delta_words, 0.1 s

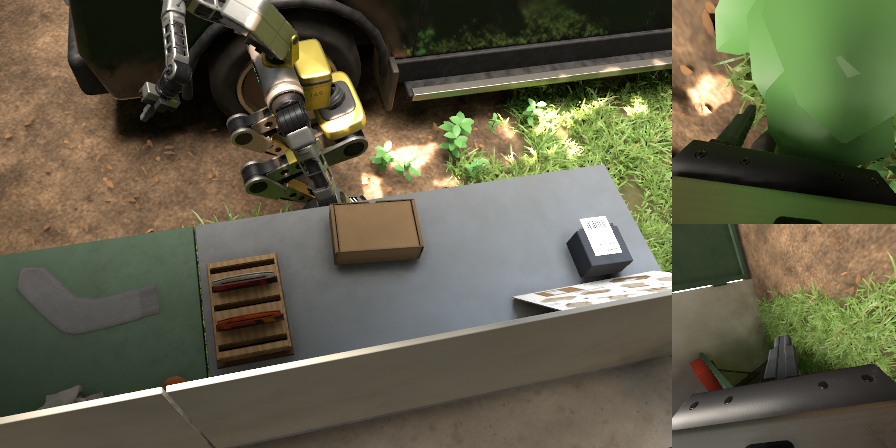R -542 1412 1192, -63 75 -21, 71 67 24, 0. L 195 2010 1178, 4 97 24, -62 21 -75, 75. Base. Camera 2146, 4 87 50, 100 -5 0

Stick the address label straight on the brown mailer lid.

R right 0 open 1 L right 3 down 1 near 3 close 1
